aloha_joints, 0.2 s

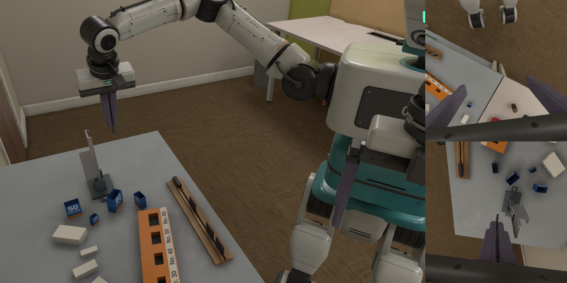R joints 9 122 -26 83 107 -87 108, 270 -684 997, -19 -23 -95, 81 -59 -2, 3. L joints 122 5 -95 73 121 -98 68, 441 -18 1079, 0 0 -100, 0 100 0, 128. Torso joints 299. Base. Camera 839 -104 1438, -75 -37 -55, -45 89 2
[2.129, 0.092, -1.654, 1.268, 2.110, -1.707, 1.192, 1.00, 0.150, 2.129, -0.446, 1.447, 1.874, -1.520, 1.891, 0.02, 0.299, 0.000, 0.000, 0.000]

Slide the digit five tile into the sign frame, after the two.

[2.129, 0.093, -1.653, 1.267, 2.111, -1.708, 1.191, 1.00, -0.100, 2.144, -0.295, 1.341, 1.761, -1.520, 1.899, 0.00, 0.299, 0.000, 0.000, 0.000]
